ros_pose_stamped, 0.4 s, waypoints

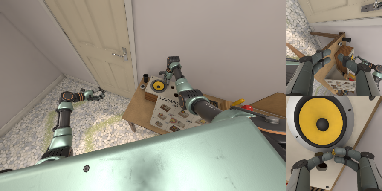R 607 -332 945, 0 1 -100, 98 -19 0, 2, tips 0 -12 129, 12 9 131, -12 7 130. L 576 209 992, 41 -68 -61, 32 -52 79, 17, tips 0 17 145, 12 -16 147, -12 -17 147. Base. Camera 121 -14 1629, 50 -11 -86, -21 -98 0
right_pose: {position: {x: 0.6072, y: -0.3321, z: 0.9446}, orientation: {x: -0.773, y: -0.635, z: -0.002, w: 0.002}}
right_gripper: {position: 0.0021}
right_thumb: {thumb_x: 0.0000, thumb_y: -0.0115, thumb_z: 0.1294}
right_index: {index_x: 0.0115, index_y: 0.0088, index_z: 0.1306}
right_middle: {middle_x: -0.0115, middle_y: 0.0066, middle_z: 0.1303}
left_pose: {position: {x: 0.5761, y: 0.2087, z: 0.9916}, orientation: {x: 0.864, y: 0.243, z: 0.116, w: 0.425}}
left_gripper: {position: 0.0167}
left_thumb: {thumb_x: 0.0000, thumb_y: 0.0173, thumb_z: 0.1450}
left_index: {index_x: 0.0115, index_y: -0.0165, index_z: 0.1468}
left_middle: {middle_x: -0.0115, middle_y: -0.0165, middle_z: 0.1468}
base: {forward: 0.0000, left: 0.0000, turn_left: 0.000}

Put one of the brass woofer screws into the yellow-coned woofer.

right_pose: {position: {x: 0.6066, y: -0.3331, z: 0.9398}, orientation: {x: -0.773, y: -0.635, z: -0.001, w: 0.002}}
right_gripper: {position: 0.0003}
right_thumb: {thumb_x: 0.0000, thumb_y: -0.0114, thumb_z: 0.1288}
right_index: {index_x: 0.0115, index_y: 0.0077, index_z: 0.1300}
right_middle: {middle_x: -0.0115, middle_y: 0.0065, middle_z: 0.1295}
left_pose: {position: {x: 0.5760, y: 0.2086, z: 0.9917}, orientation: {x: 0.864, y: 0.243, z: 0.116, w: 0.425}}
left_gripper: {position: 0.0163}
left_thumb: {thumb_x: 0.0000, thumb_y: 0.0175, thumb_z: 0.1450}
left_index: {index_x: 0.0115, index_y: -0.0164, index_z: 0.1469}
left_middle: {middle_x: -0.0115, middle_y: -0.0164, middle_z: 0.1469}
